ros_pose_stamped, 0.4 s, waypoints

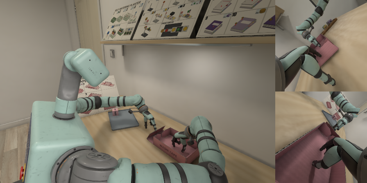R 600 -80 774, 0 1 -100, -11 99 1, 25, tips 13 15 104, 12 67 106, 5 36 62. L 580 127 792, 3 -29 -96, -10 95 -29, 56, tips 13 10 103, 13 -79 106, 5 -37 62. Base. Camera 74 -505 1314, 51 79 -32, 84 -55 -2
right_pose: {position: {x: 0.6000, y: -0.0797, z: 0.7740}, orientation: {x: -0.056, y: 0.998, z: 0.005, w: 0.001}}
right_gripper: {position: 0.0246}
right_thumb: {thumb_x: 0.0126, thumb_y: 0.0145, thumb_z: 0.1043}
right_index: {index_x: 0.0125, index_y: 0.0670, index_z: 0.1057}
right_middle: {middle_x: 0.0050, middle_y: 0.0364, middle_z: 0.0622}
left_pose: {position: {x: 0.5797, y: 0.1269, z: 0.7916}, orientation: {x: -0.053, y: 0.988, z: -0.145, w: 0.010}}
left_gripper: {position: 0.0556}
left_thumb: {thumb_x: 0.0130, thumb_y: 0.0104, thumb_z: 0.1031}
left_index: {index_x: 0.0131, index_y: -0.0789, index_z: 0.1058}
left_middle: {middle_x: 0.0053, middle_y: -0.0367, middle_z: 0.0621}
base: {forward: 0.0000, left: 0.0000, turn_left: 0.000}

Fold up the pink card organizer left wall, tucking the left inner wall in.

right_pose: {position: {x: 0.5998, y: -0.0800, z: 0.7613}, orientation: {x: -0.056, y: 0.998, z: -0.004, w: 0.000}}
right_gripper: {position: 0.0296}
right_thumb: {thumb_x: 0.0136, thumb_y: 0.0109, thumb_z: 0.1051}
right_index: {index_x: 0.0127, index_y: 0.0673, index_z: 0.1058}
right_middle: {middle_x: 0.0049, middle_y: 0.0365, middle_z: 0.0619}
left_pose: {position: {x: 0.5806, y: 0.1269, z: 0.7904}, orientation: {x: -0.054, y: 0.988, z: -0.144, w: 0.009}}
left_gripper: {position: 0.0566}
left_thumb: {thumb_x: 0.0129, thumb_y: 0.0104, thumb_z: 0.1031}
left_index: {index_x: 0.0141, index_y: -0.0789, index_z: 0.1058}
left_middle: {middle_x: 0.0051, middle_y: -0.0364, middle_z: 0.0630}
base: {forward: 0.0000, left: 0.0001, turn_left: 0.000}
